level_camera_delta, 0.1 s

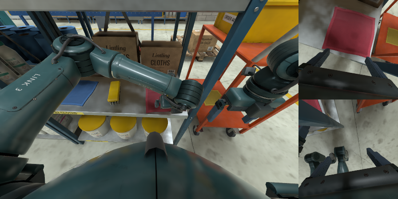R 270 296 178, 0 100 0, 100 0 -5, 110. L 94 360 291, -4 85 52, 100 0 7, 110. Camera 1005, 0 74 67, 100 0 0

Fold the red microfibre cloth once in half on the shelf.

R500500500 L499511519507499501500
